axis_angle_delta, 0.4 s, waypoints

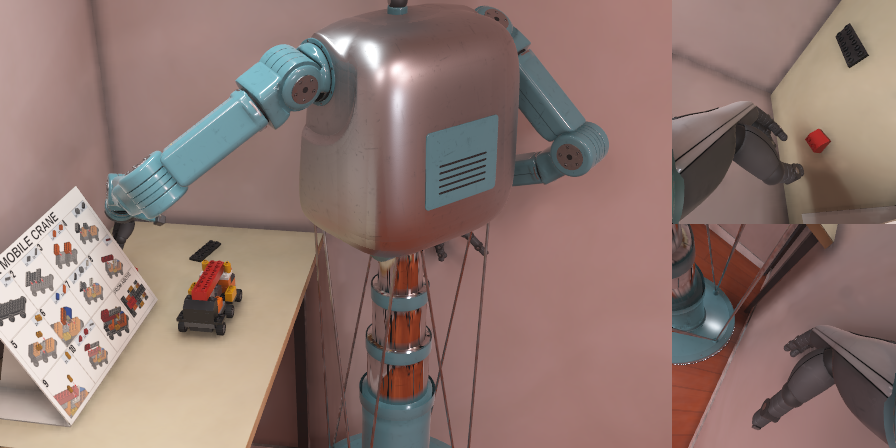R 93 -275 -11, -28 -30 -91, 87 33 -38, 96, tips 15 -12 123, 21 106 124, 4 106 125. L 455 443 75, 14 27 -95, -88 47 0, 28, tips 15 -17 124, 15 -77 125, 7 -44 74. Base. Camera -1194 1030 982, 72 -52 -45, -59 -81 -1

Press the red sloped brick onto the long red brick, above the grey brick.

right position: 0.0 0.0 0.0; thumb: 0.0 0.0 0.0; index: 0.0 0.0 0.0
left position: 0.2 0.4 -0.5; rotation: 0.56 -0.82 0.09 0.3; gripper: 2.8; thumb: 0.0 0.0 0.0; index: -0.1 0.0 0.0; middle: -0.1 0.0 0.0
base: 0.0 0.0 0.0
